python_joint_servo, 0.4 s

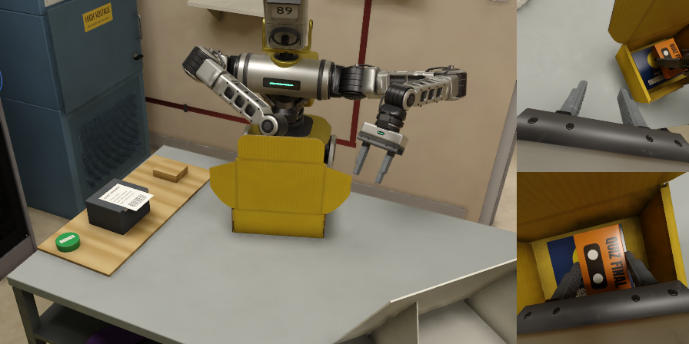R joints 117 -3 -122 74 -76 58 65, 547 52 41, 40 4 -91, 12 -99 0, 69. L joints 127 69 -111 105 -79 66 8, 500 296 143, 50 -25 -83, -45 -89 0, 52. Torso joints 279. Camera 1773 284 933, -83 -18 -54, -22 98 1
right.servo_j([2.044, -0.048, -2.127, 1.285, -1.318, 1.014, 1.135])
right.gripper.move(0.069)
left.servo_j([2.220, 1.207, -1.944, 1.832, -1.379, 1.154, 0.147])
left.gripper.move(0.052)
torso.move(0.279)

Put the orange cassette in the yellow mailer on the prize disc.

right.servo_j([2.027, -0.051, -2.141, 1.295, -1.336, 0.993, 1.155])
right.gripper.move(0.080)
